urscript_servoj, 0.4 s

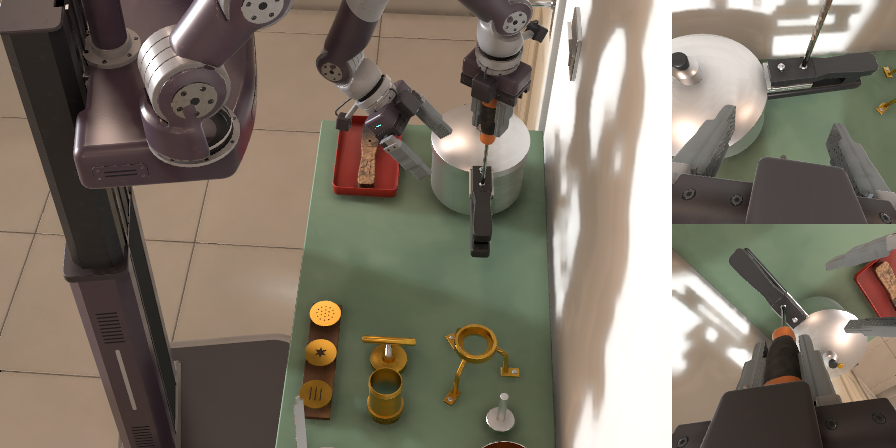R joints -15 40 26 72 0 42 147, 513 -71 292, -1 -1 -100, -75 66 0, 30. L joints -29 69 11 119 1 -66 0, 434 -12 176, 65 -35 -67, -47 -88 -1, 93. Torso joints 969. Base. Camera 185 -1315 1534, 4 65 -76, 100 -9 -2
servoj([-0.2581, 0.7040, 0.4530, 1.2546, -0.0071, 0.7373, 2.5596]) # right
rq_move(174) # right
servoj([-0.4996, 1.1997, 0.1855, 2.0754, 0.0103, -1.1507, -0.0048]) # left
rq_move(3) # left
set_torso([0.969])
set_base([0.000, 0.000, 0.0000])

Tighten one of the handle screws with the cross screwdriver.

servoj([-0.2582, 0.6923, 0.4550, 1.2624, -0.0069, 0.7314, 2.5801]) # right
rq_move(199) # right
set_base([0.000, 0.000, 0.0003])
